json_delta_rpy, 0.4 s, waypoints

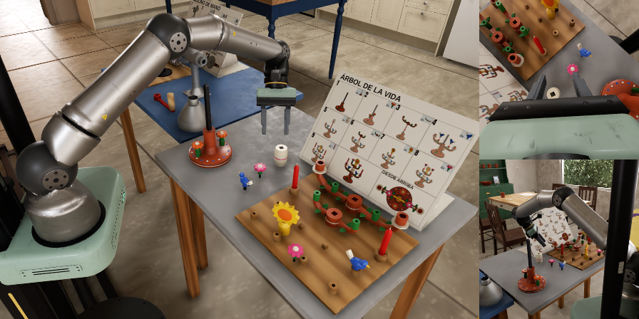R 581 224 945, -9 -57 -82, -99 16 0, 53. Base. Camera 372 -649 1514, 9 79 -60, 99 -12 -1

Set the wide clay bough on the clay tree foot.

{"arm": {"position": {"x": 99.0, "y": -113.4, "z": 7.9}, "rotation": {"roll": -2.9, "pitch": 0.4, "yaw": 24.4}, "grip": 0.55}, "base": {"forward": -0.1, "left": 0.1, "turn_left": 0.0}}
